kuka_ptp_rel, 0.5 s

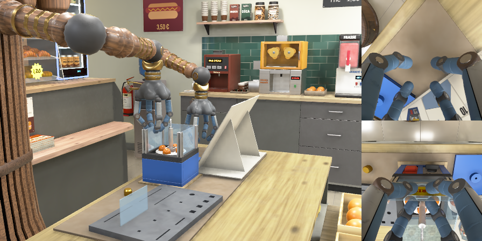R joints 31 81 -100 112 77 -85 53, 578 -33 200, 0 -1 -100, 87 49 0, 27, tips 0 -24 178, 23 0 178, 0 23 179, -24 0 179. L joints 51 77 -106 86 77 -73 -66, 721 331 87, 0 0 -100, 27 96 -1, 54, tips 0 36 179, 37 0 179, 0 -37 179, -36 0 179. Torso joints 513. Base. Camera 890 -1460 493, -14 97 -18, 99 14 -1

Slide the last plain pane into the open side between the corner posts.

R: PTP_REL {A1 4.18, A2 2.97, A3 2.66, A4 2.91, A5 3.57, A6 -1.66, A7 -1.48}
R: GRIP(25.7)
L: PTP_REL {A1 -0.03, A2 0.00, A3 -0.02, A4 0.06, A5 -0.05, A6 -0.01, A7 0.11}
L: GRIP(53.8)
